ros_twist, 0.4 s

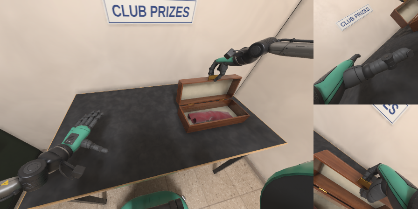R 577 -427 231, 11 2 -99, 99 4 11, 21, tips 15 29 124, 24 65 125, 6 65 125, -9 40 66, -21 39 60. L 439 200 63, 48 -19 -85, -79 31 -52, 96, tips 123 -8 35, 27 -143 96, 5 -153 102, -18 -145 97, -40 -123 85. Base. Camera 140 -17 517, 69 -16 -70, -19 -98 3

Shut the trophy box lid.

right_twist: {linear: {x: -0.097, y: -0.001, z: 0.005}, angular: {x: 0.14, y: -0.32, z: 0.04}}
right_gripper: {position: 0.018}
right_thumb: {thumb_x: 0.000, thumb_y: 0.003, thumb_z: 0.001}
right_index: {index_x: -0.001, index_y: 0.001, index_z: 0.000}
right_middle: {middle_x: 0.000, middle_y: -0.001, middle_z: 0.002}
right_ring: {ring_x: -0.001, ring_y: 0.001, ring_z: 0.002}
right_little: {little_x: 0.001, little_y: 0.001, little_z: 0.003}
left_twist: {linear: {x: 0.000, y: 0.000, z: 0.000}, angular: {x: 0.00, y: 0.00, z: 0.00}}
left_gripper: {position: 0.096}
left_thumb: {thumb_x: 0.000, thumb_y: 0.000, thumb_z: 0.000}
left_index: {index_x: 0.000, index_y: 0.000, index_z: 0.000}
left_middle: {middle_x: 0.000, middle_y: 0.000, middle_z: 0.000}
left_ring: {ring_x: 0.000, ring_y: 0.000, ring_z: 0.000}
left_little: {little_x: 0.000, little_y: 0.000, little_z: 0.000}
cmd_vel: {linear: {x: 0.000, y: 0.000}, angular: {z: 0.000}}
